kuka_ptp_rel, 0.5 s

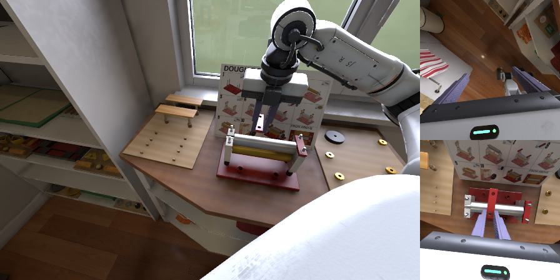R joints 74 70 -52 123 -92 113 -86, 382 -348 1056, 12 -12 -99, -70 -71 0, 21. L joints 138 72 -124 120 108 -95 51, 360 340 1063, 0 0 -100, 13 -99 0, 128. Torso joints 392. Head -30 45. Camera 140 -41 1363, 61 -35 -71, -50 -87 0

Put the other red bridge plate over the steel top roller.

R: PTP_REL {A1 13.37, A2 -11.61, A3 -19.82, A4 -3.94, A5 -0.80, A6 -6.76, A7 7.39}
R: GRIP(0.1)
L: PTP_REL {A1 -0.12, A2 0.03, A3 -0.07, A4 0.18, A5 -0.15, A6 0.18, A7 0.13}
SET_torso({t1 1.6})
